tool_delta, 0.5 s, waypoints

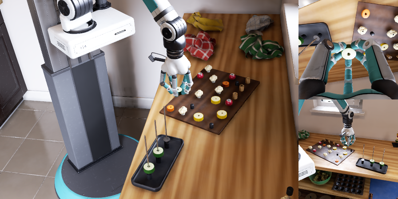R 38 799 1141, 1 100 0, 99 -1 12, 31, tips 0 -21 147, 22 -7 146, 14 20 146, -14 19 147, -22 -7 146. Base. Camera 1797, -5 59 81, 100 8 0

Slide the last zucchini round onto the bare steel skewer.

R378433448501500501485t500511495i489502495m492489494r509488493l511504495 B500500500
